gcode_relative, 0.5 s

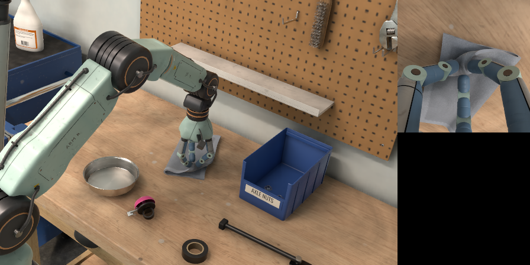R 407 418 916, 0 0 -100, -88 48 0, 14, tips 0 -16 146, 13 7 146, -12 7 145. Camera 199 -786 1786, 15 83 -53, 99 -13 8

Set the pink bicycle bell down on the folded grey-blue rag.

G91 G1 X2.2 Y-6.7 Z0.1 A0.0 B0.0 C0.0 S24.3
M100 (index) 1.0 0.8 0.0
M100 (middle) 0.3 0.1 0.1
